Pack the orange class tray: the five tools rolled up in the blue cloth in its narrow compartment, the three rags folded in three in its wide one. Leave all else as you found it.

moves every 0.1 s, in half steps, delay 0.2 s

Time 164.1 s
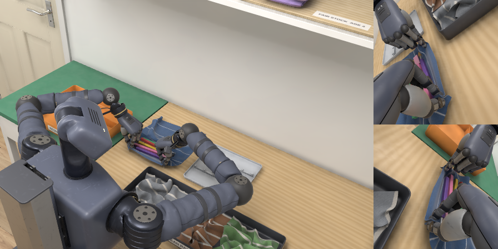C538 R492786553500600501420500560000t515537625i517551625m506544563r490541557l478541552e552737472 L457786575500600500414500551000t515464625i517451625m506455562r490458556l478459551e362740571

R507488510 L507488510
R507488510 L506488508
R506490508 L506490508
R506490508 L507490510
R508490512 L508490512
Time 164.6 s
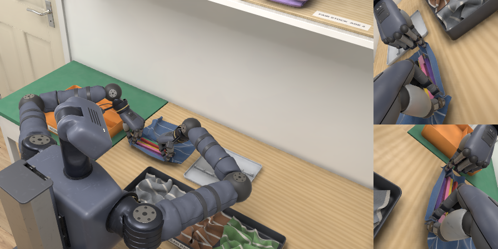C538 R494783556501600500420500559000t515537625i517551625m506545562r490543556l478542551e551736474 L459783578500600500414500551000t515464625i517451625m506455562r490457556l478459551e364739572

R509492513 L509490513
R509492513 L509492513
R509492513e496494505 L509492513
R510492515e496490505 L510492515
R509494513 L510492515
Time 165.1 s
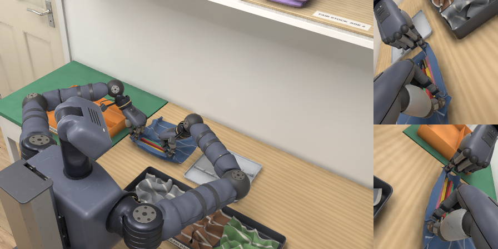C538 R496780559500600500420500559000t515537625i517551625m506545562r490543556l478542551e550735476 L461780581500600500414500551000t515464625i517451625m506455562r490457556l478459551e367739573

R510494515 L509492513
R509492513 L509492513
R507494507
hold
hold
